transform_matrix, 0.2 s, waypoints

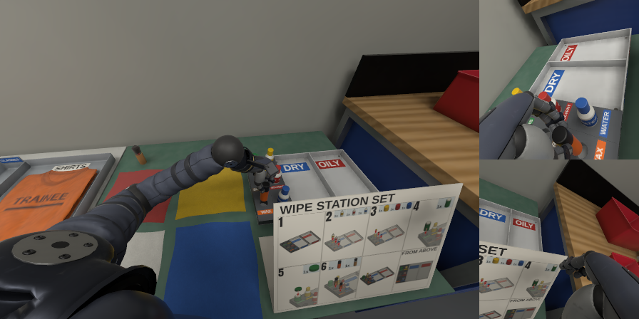R 390 -290 332, 0 0 -100, 100 0 0, 96, tips 15 -12 123, 21 106 124, 4 106 125, -13 107 122, -28 104 102. L 468 96 122, -6 -20 -98, -97 26 0, 18, tips 15 -30 124, 24 -64 125, 7 -63 125, -10 -43 56, -22 -42 51. Base. Head 24 44. Camera 126 33 566, 66 29 -69, 41 -91 0
right matrix: 0.000 1.000 -0.001 0.390 1.000 0.000 0.000 -0.290 0.000 -0.001 -1.000 0.332; gripper: 0.096; thumb: 0.015 -0.012 0.123; index: 0.021 0.106 0.124; middle: 0.004 0.106 0.125; ring: -0.013 0.107 0.122; little: -0.028 0.104 0.102
left matrix: -0.254 -0.966 -0.058 0.468 -0.945 0.260 -0.198 0.096 0.207 0.005 -0.978 0.122; gripper: 0.018; thumb: 0.015 -0.030 0.124; index: 0.024 -0.064 0.125; middle: 0.007 -0.063 0.125; ring: -0.010 -0.043 0.056; little: -0.022 -0.042 0.051
base: 0.000 0.000 0.000
head: 0.419 0.767

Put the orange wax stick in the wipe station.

right matrix: 0.000 1.000 0.000 0.390 1.000 0.000 0.000 -0.290 0.000 0.000 -1.000 0.332
left matrix: -0.254 -0.965 -0.058 0.467 -0.944 0.261 -0.201 0.091 0.209 0.004 -0.978 0.109; gripper: 0.003; thumb: 0.016 -0.047 0.120; index: 0.022 -0.056 0.123; middle: 0.006 -0.054 0.121; ring: -0.010 -0.042 0.056; little: -0.021 -0.042 0.051
head: 0.417 0.767
